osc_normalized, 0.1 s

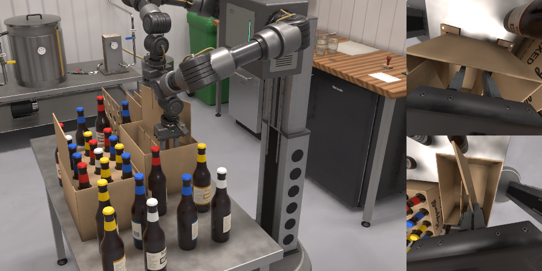R 435 -88 340, 0 0 -100, -93 -36 0, 2. L 452 57 172, 1 -14 -99, 100 5 0, 39. Base. Camera 980 1502 988, -38 -81 -44, -91 42 0

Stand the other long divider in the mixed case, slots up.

[-0.020, -0.005, -0.134, 0.005, 0.005, -0.045, 1.00, 0.000, 0.000, 0.000, 0.000, 0.000, 0.000, 0.29, 0.000, 0.000, 0.000]
